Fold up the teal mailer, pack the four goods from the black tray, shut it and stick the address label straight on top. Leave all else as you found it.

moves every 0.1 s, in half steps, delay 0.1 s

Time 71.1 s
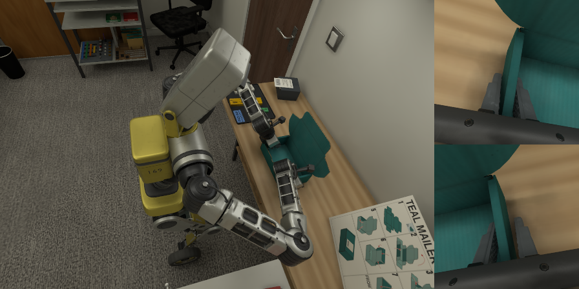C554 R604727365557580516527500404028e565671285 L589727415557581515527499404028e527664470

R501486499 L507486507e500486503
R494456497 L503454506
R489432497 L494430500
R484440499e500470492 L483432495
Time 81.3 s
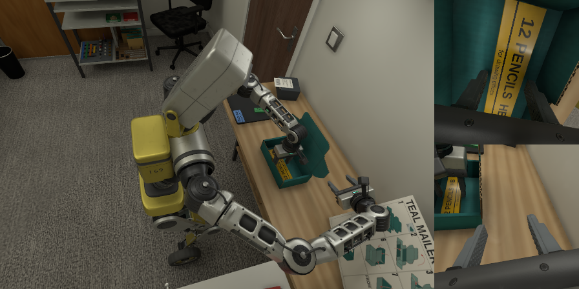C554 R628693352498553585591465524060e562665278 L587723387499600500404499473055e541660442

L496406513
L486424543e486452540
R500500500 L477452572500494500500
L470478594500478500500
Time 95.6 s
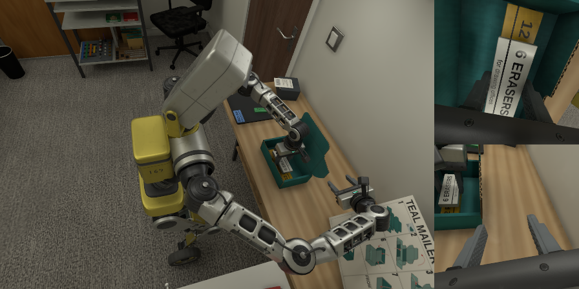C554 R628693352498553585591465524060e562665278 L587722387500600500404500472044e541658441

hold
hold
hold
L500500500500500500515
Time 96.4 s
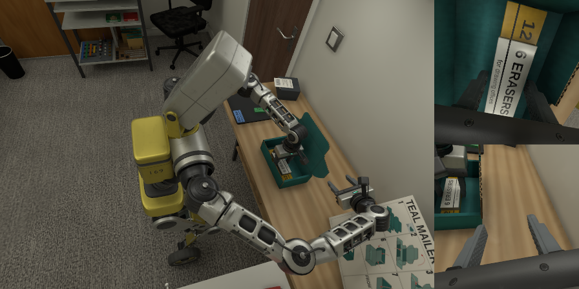C554 R628693352498553585591465524060e562665278 L587725387500600500404500472054e541659441

L500464500
L500436503
L497410506
L489414528
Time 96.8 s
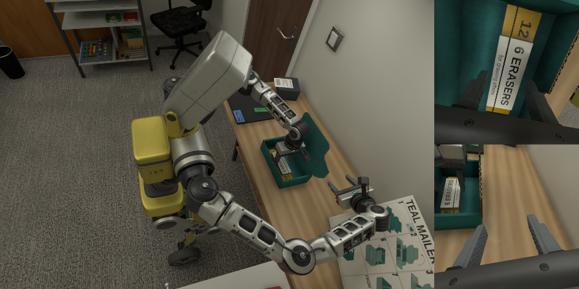C554 R628693352498553585591465524060e562665278 L588717387500600500404500472054e541656442

L478448568e475470568
L470480596e463486592
L466496606e456494594
L466502606e450498588
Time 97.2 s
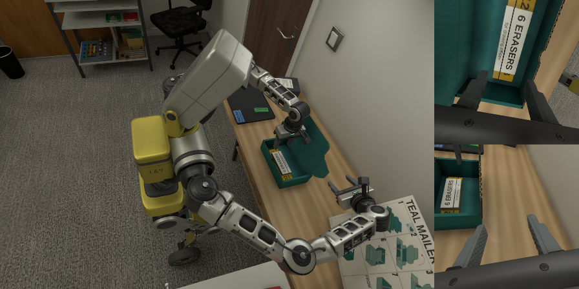C554 R628693352498553585591465524060e562665278 L583705400501600500404501472054e536649454

L466502606500502503500e443498584
L464502608499502501503
L461502605500502500500
L453506599
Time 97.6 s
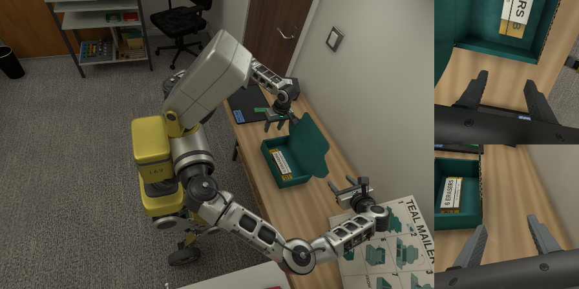C554 R628693352498553585591465524060e562665278 L576705423500600499404500473057e524649473

L442510594
L430516586
L420520576e410508552
L419520563e410508543
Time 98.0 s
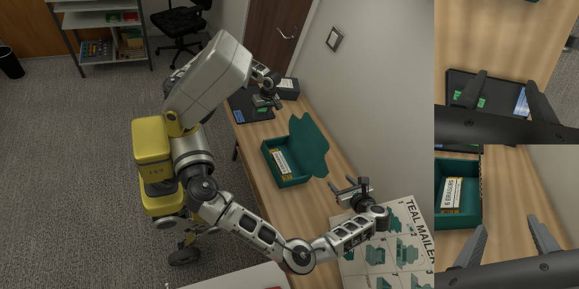C554 R628693352498553585591465524060e562665278 L563707443501600499403501474057e506652488

L424518552e414508533
L437518542501502501500
L452512532
L471506522
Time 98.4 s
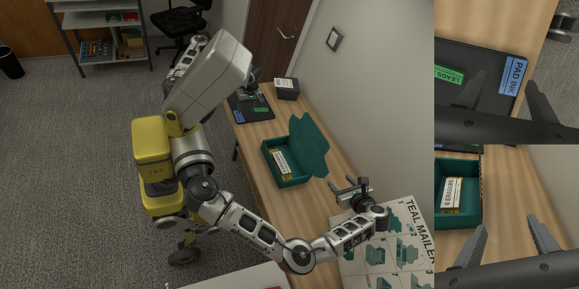C554 R628693352498553585591465524060e562665278 L547711455501600500403501474057e487654496

L487504510
hold
hold
hold
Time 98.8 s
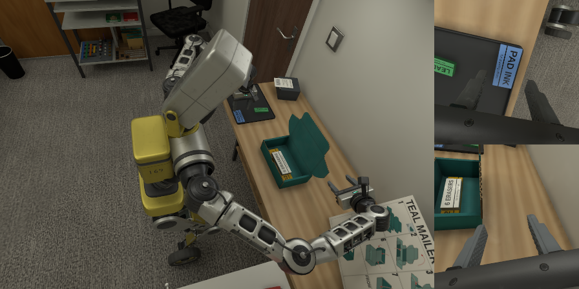C554 R628693352498553585591465524060e562665278 L543712458500600500403500475057e482654497

L500524500
L501550501
L501558501
L501550501
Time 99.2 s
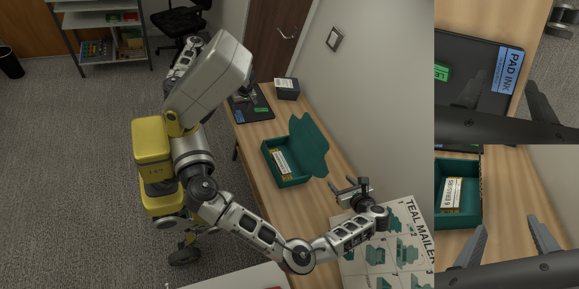C554 R628693352498553585591465524060e562665278 L543720458500600500403500475057e483657497

L500536500
L501522499
L503510500
L509502503
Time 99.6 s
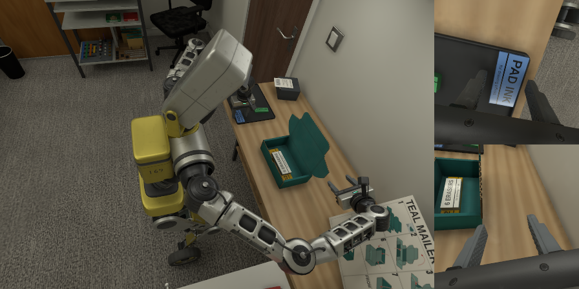C554 R628693352498553585591465524060e562665278 L543726458500600500403500475057e484659496

L516500504
L523500505
L523500505
L518500504
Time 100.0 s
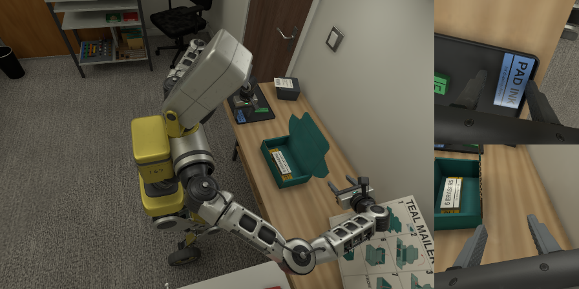C554 R628693352498553585591465524060e562665278 L547726459500600500403500475057e486659496

L511500503
hold
hold
hold
L497502500
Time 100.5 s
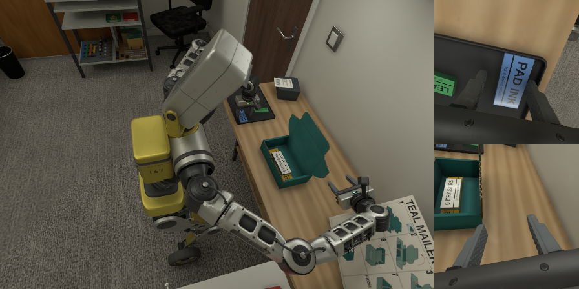C554 R628693352498553585591465524060e562665278 L549726459500600500403500475057e488659495

L496506499
L496510499
L497510500
hold
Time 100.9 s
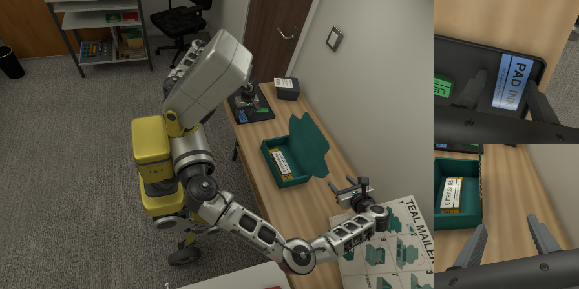C554 R628693352498553585591465524060e562665278 L548727459500600500403500475057e488659496

hold
L500500500500500500460
L500500500500500500460
L500500500500500500460
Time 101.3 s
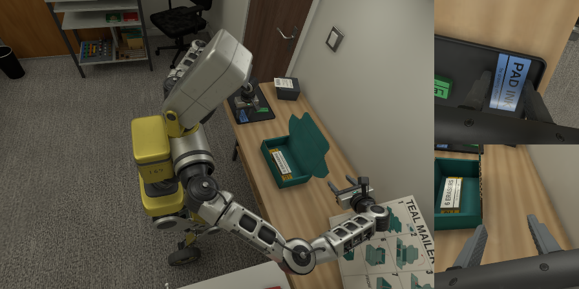C554 R628693352498553585591465524060e562665278 L548728459500600500403500475040e488659496

L500500500500500500490
L500500500500500500490
L500500500500500500490
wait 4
L501482499
L503462497e500482503
L507444484e507478499
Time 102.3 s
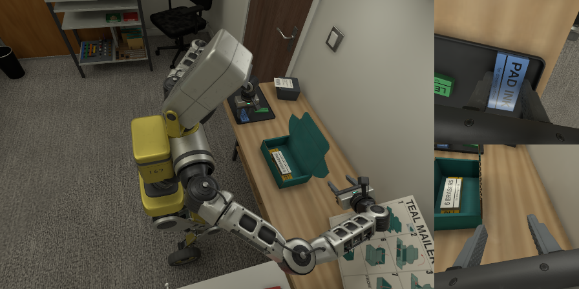C554 R628693352498553585591465524060e562665278 L549725459500600500403500475039e488659496

L514436469e524476493
L528440446e549478484
L542450429500498500500e572480472
L554464422e586484461
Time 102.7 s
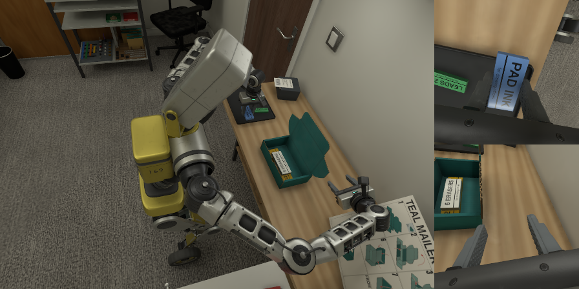C554 R628693352498553585591465524060e562665278 L553713450500600500403500475039e493654494

L564476423e589486452
L570488426e587490445
L573494426499498499500e581494440
L567500420e576496434
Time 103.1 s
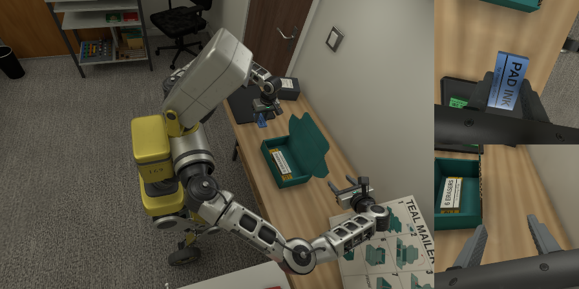C554 R628693352498553585591465524060e562664278 L567708434499600500404500474039e512651484

L559500415
L544498409
L536500403
L533502401
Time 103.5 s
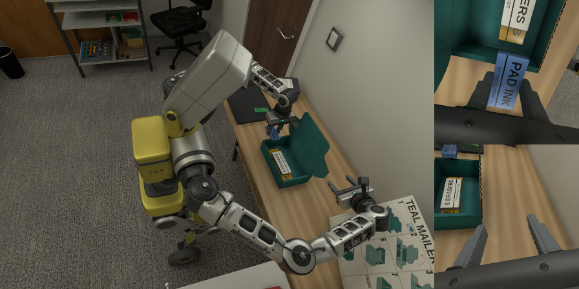C554 R628693352498553585591465524060e562665278 L579708415500600500404500473039e527651469

L532504402e544500420
L526506411e537498422
L523512422e530504426
L518518439
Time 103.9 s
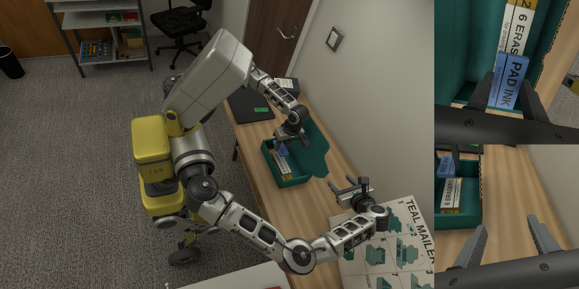C554 R628693352498553585591465524060e562665278 L585709395500600500404500473039e538651451

L512524456
L507540479
L503552494
L500542500
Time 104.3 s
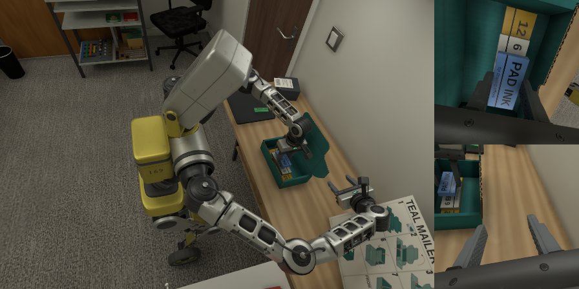C554 R628693351498553585591465524060e562665278 L587716387500600500404500473039e541655442

L500522500
L500508500
hold
hold
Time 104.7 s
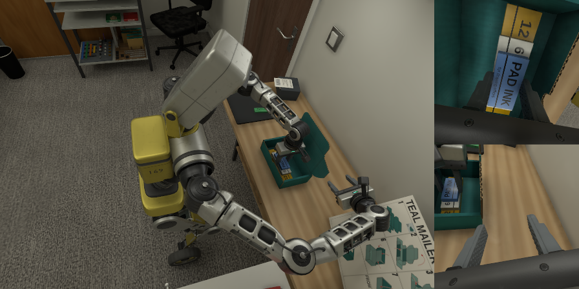C554 R628693351498553585591465524060e562665278 L587720387500600501404500473039e541658441

L500500500500500500500
hold
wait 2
L500502500500500500514
L500504500497500500510
